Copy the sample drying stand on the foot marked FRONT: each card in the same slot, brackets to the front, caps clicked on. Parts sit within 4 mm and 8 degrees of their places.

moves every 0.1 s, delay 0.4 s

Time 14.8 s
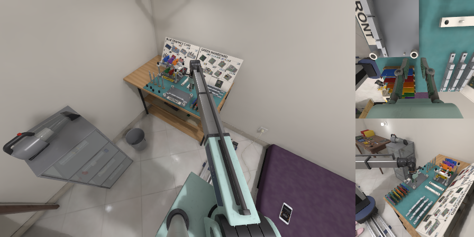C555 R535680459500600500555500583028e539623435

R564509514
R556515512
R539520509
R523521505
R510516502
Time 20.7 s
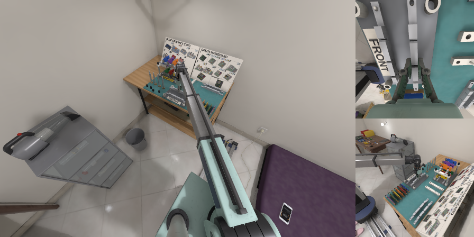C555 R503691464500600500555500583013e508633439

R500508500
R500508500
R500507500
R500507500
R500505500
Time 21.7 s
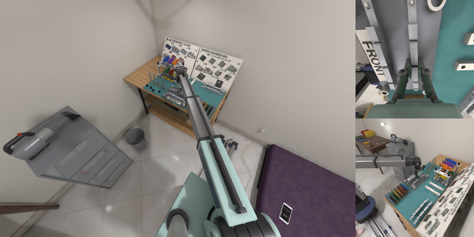C555 R503696464500600500555500583013e508637440

hold
R500496500
R500487500
R500474500500502500500
R501460499500508500500
R502451498500515500500
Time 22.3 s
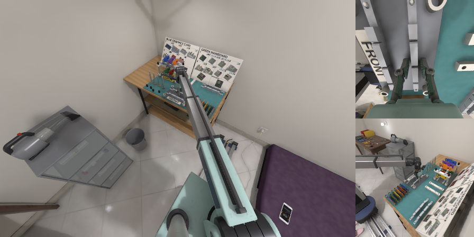C555 R503697464500600500555500583028e508638439

R506447495500521500500
R512448490500524500500
R521454483500526500500
R529463476500526500500
R535474470500526500500
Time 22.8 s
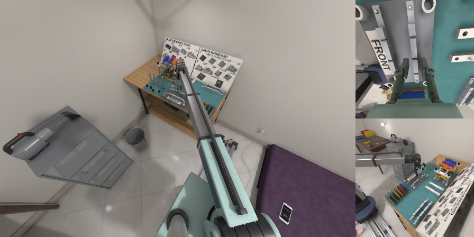C555 R503681463500600500565500576028e508624439

R539485466500526500500
R541495465500526500500
R543500464500526500500
R543504464500526500500
R543505464499526500500
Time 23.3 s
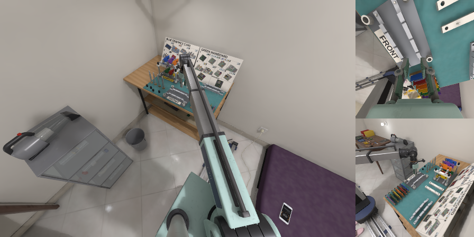C555 R515667454500600500588500547028e518611429

R543505464499525500500
R543505464499525500500
R543505464500525500500
R543505463500526500500
R543506464500526499500
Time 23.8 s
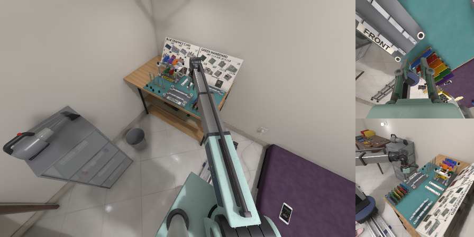C555 R530668441500600500599500516028e534612415

R543507464500526499500
R542509464500526499500
R541512466500525500500
R536517469500524500500
R529521476500520500500
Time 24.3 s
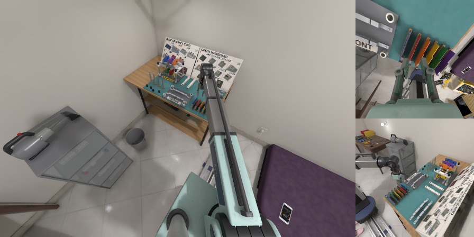C555 R548670426500600500598500480028e549614400

R518522484499514500500
R509519492500508500500
R503513497500504500500
hold
hold
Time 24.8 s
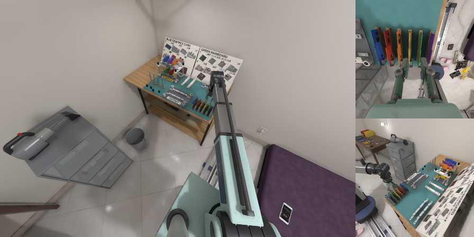C555 R563677413500600500585500448028e561620388

hold
R500505500500500500494
R499510500
R499516500
R499518501
R500519500
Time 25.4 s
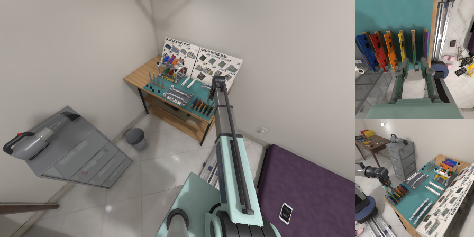C555 R564680412500600500583500445028e562623387

R500519500
R500518500
R499516500
R499511500
hold
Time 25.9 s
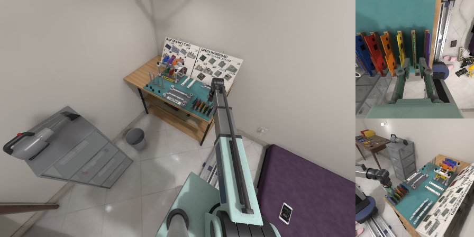C555 R564687412500600500583500445022e562629388

hold
hold
R500500500500500500478
hold
hold
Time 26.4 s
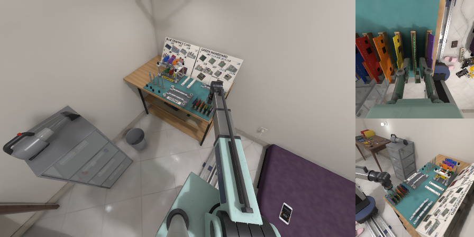C555 R564691412500600500583500445022e562633388

hold
R500499500
R500493500
R500484500
R500472500
R499461501
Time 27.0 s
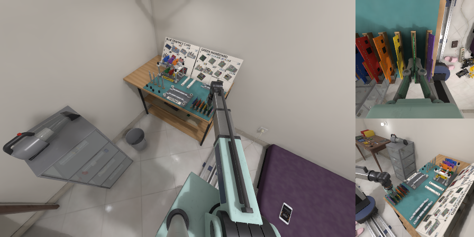C555 R564691412500600500583500445000e562633388

R494449505
R485441510
R471445519
R459457527
R449475534
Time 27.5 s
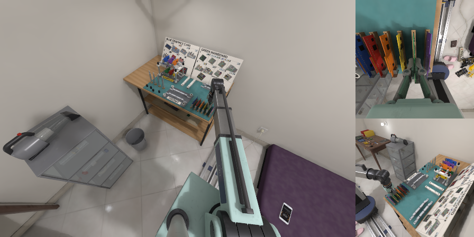C555 R563680413500600500583500445000e561623388

R442490538
R439501540
R438506541
R439508541
R439508540
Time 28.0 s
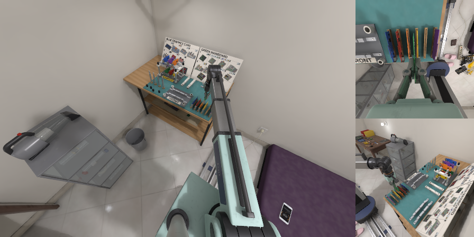C555 R547664423500600500583500445000e547609398

R439508540
R439508540
R438509540
R438509540
R439511540
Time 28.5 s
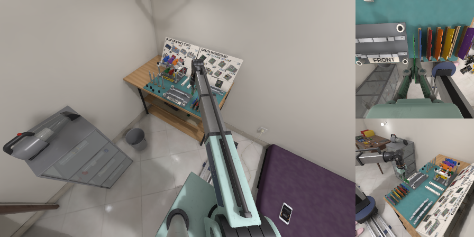C555 R525667438500600500583500445000e525611415

R441514539
R447521535
R457526528
R472528518
R486525509
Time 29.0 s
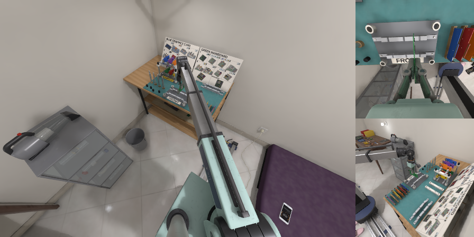C555 R500670454500600500583500445000e503615431

R496518503
R499509500
hold
hold
R500500500
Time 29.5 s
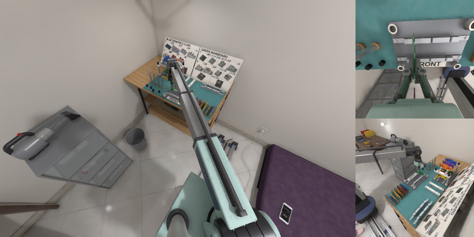C555 R486681463500600500583500445000e493624439

R499501500
R499503500
R498505500
R499506500
R499507500
R500507500
R500508500
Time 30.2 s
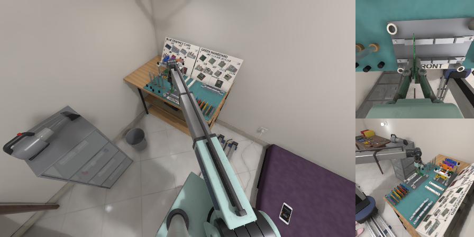C555 R486682463500600500583500445000e492625439

R500508500
R500508500
R500508499
R500507499
R500505499
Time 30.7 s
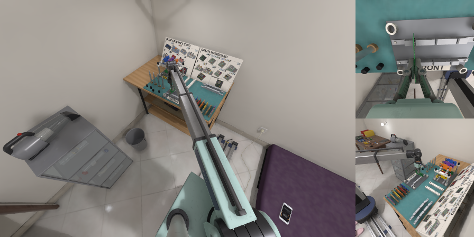C555 R486685463500600500583500445000e492628439

hold
R500501500
hold
hold
R500501500500500500516
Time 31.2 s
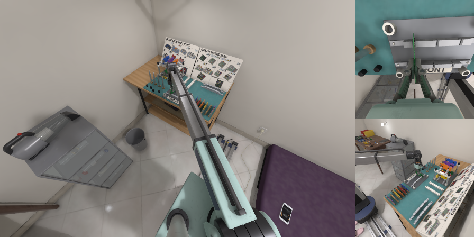C555 R486688463500600500583500445000e492630439

hold
hold
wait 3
R500496500
R500486500
R501471500
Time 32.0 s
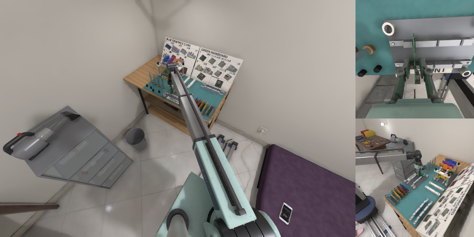C555 R486688463500600500583500445022e492630439

R503454498
R512445493
R525445484
R540458474
R552475467
R558492462
